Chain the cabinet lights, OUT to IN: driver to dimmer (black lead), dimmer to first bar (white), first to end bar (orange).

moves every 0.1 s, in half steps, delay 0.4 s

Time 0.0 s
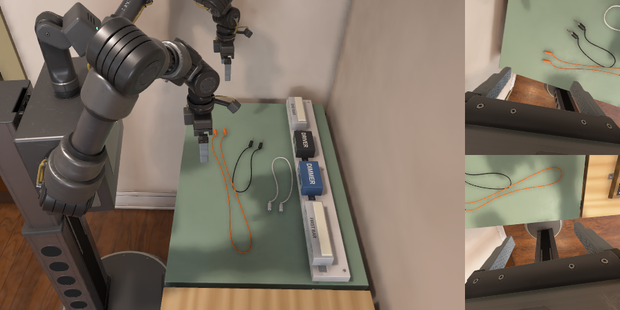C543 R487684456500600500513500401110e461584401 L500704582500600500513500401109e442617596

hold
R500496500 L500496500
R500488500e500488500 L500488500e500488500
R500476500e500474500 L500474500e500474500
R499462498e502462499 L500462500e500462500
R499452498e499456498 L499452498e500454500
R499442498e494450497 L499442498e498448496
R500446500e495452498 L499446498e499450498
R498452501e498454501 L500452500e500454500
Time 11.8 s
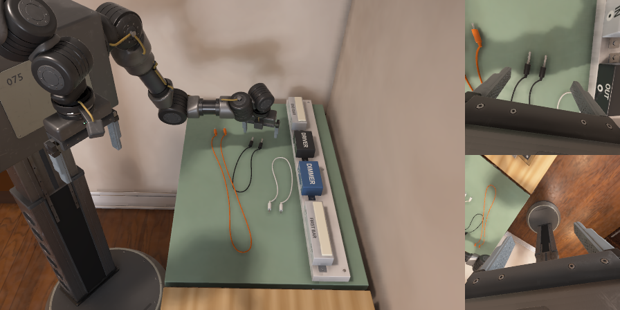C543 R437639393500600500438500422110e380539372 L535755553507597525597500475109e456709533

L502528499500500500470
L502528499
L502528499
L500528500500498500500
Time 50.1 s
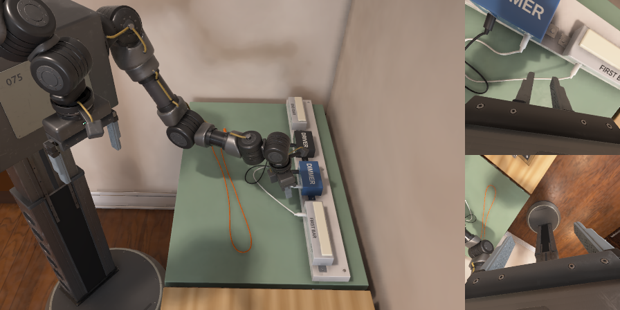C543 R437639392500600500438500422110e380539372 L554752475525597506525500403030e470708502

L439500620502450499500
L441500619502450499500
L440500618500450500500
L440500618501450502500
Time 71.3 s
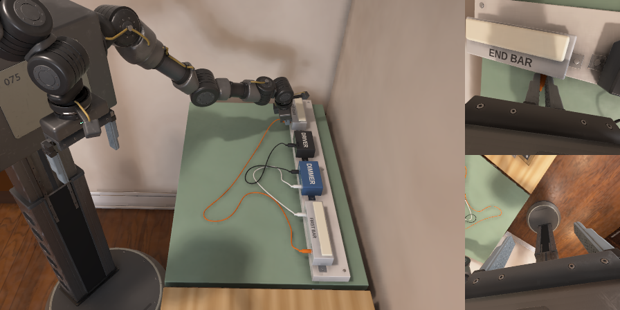C543 R436639392500600500438500422110e380539372 L565762581523593530500531405010e482694539

L498500501
L496500500
hold
L496500497
R497500499 L496500500
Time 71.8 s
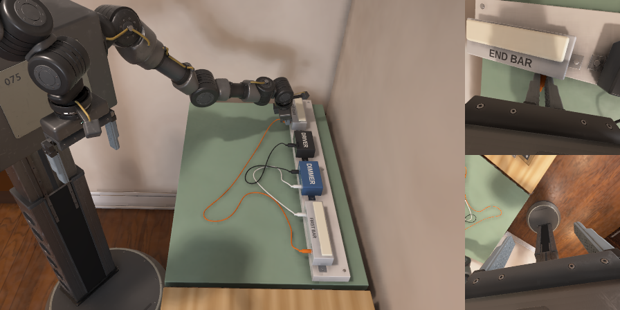C543 R437639392500600500438500422110e380539372 L566762580524592530500531405010e482694539

hold
hold
L496500500501500502520
hold
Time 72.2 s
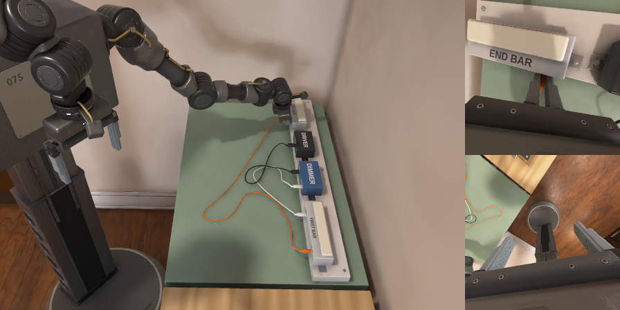C543 R437639392500600500437500422110e380539372 L566762580526592530500532405010e479696538

hold
L497500499
L501500497
hold
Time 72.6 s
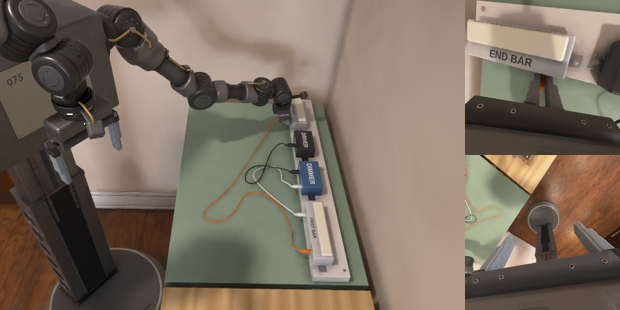C543 R438639392500600500437500422110e380539372 L565762581526592530500532405013e479696539

L499482498500500500540
L494448501500500500540
L486418516500500500536
L477402537
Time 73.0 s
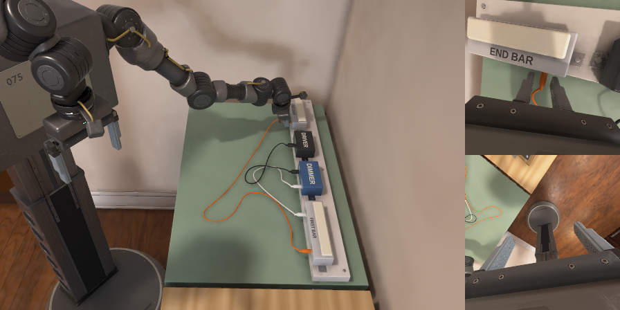C543 R437639393500600500438500422110e380539372 L565762581526592530500532405030e478696539

L471406556
L472420567
L476438565
L480452556
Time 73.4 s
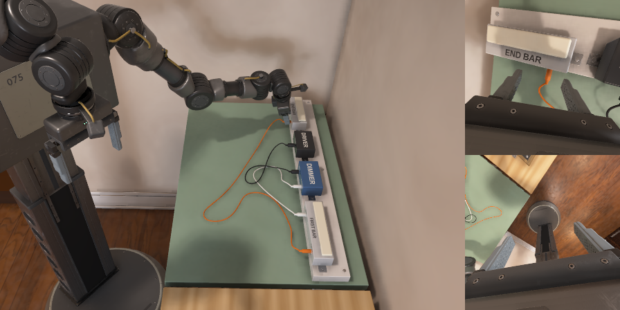C543 R437639392500600500438500422110e380539372 L563751582526592530500532405079e476698540

L486468537
hold
L497496504
hold
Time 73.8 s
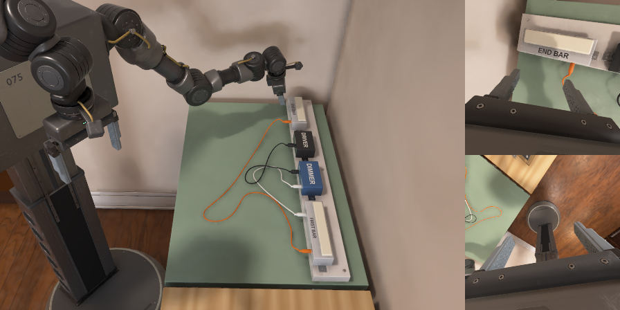C543 R437639392500600500438500422110e380539372 L558736595526592530500531405080e474697544

hold
hold
hold
hold
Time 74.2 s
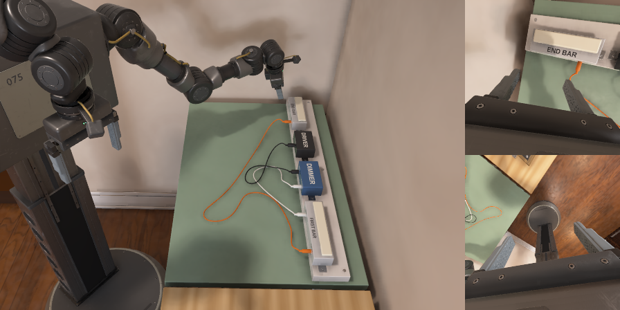C543 R437639392500600500438500422110e380539372 L556733598526592530500532405080e474696546

hold
hold
hold
hold
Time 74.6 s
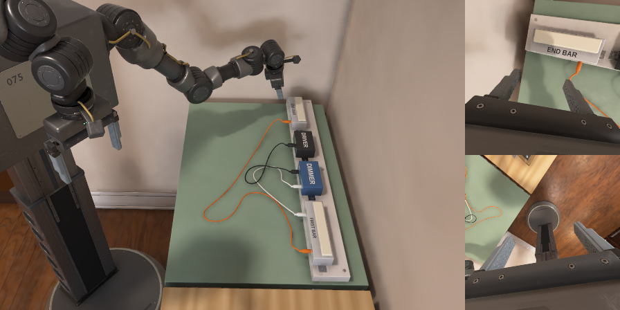C543 R437639392500600500438500422110e380539372 L556733598526592530500532405080e474696546

hold
hold
hold
hold
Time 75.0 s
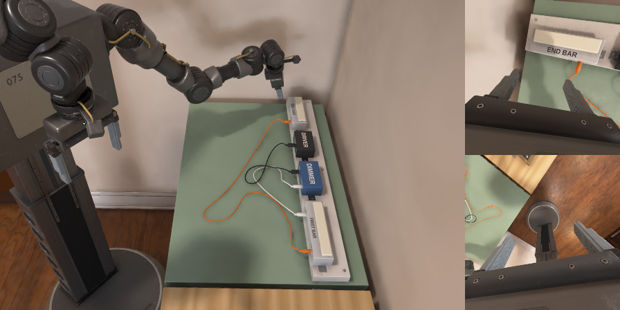C543 R437639392500600500438500422110e380539372 L556733598526592530500532405080e474696546

done
